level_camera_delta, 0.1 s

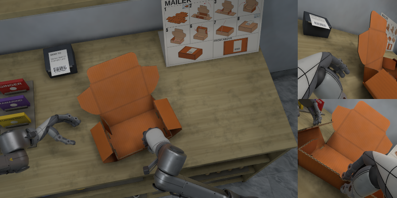R -1 1252 363, -7 100 4, -39 -7 92, 0, tips 17 43 134, 28 56 135, 6 57 134, -11 57 132. L -292 1238 414, 84 52 -15, -5 -21 -98, 71, tips 12 -8 134, 25 -95 136, 6 -95 135, -12 -95 131. Base. Camera 1298, 0 91 41, 100 0 0

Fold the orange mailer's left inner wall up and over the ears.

R498503502491501496501t505534484i493482491m499493496r500494497 L502500501500501500501t500501500i500499500m500500500r500500500 B500500500
